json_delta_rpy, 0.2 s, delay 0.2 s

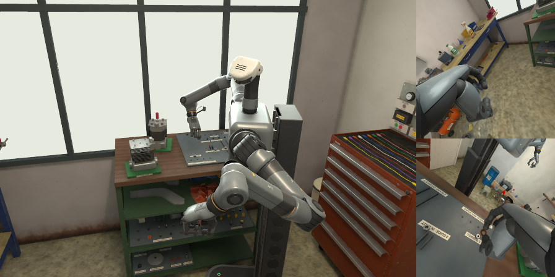R 320 -509 122, -1 -1 -100, -28 96 -1, 3, tips 17 32 107, 25 58 109, 6 45 65, -13 42 58. L 220 510 284, 0 0 -100, -98 19 0, 10, tips 18 -28 107, 26 -65 109, 6 -44 75, -13 -40 67. Camera 156 1247 957, 5 -90 -43, -100 -6 2

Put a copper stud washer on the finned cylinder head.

{"right": {"position": {"x": 45.7, "y": 24.2, "z": 17.3}, "rotation": {"roll": 0.0, "pitch": 0.0, "yaw": -2.5}, "grip": 0.00}}
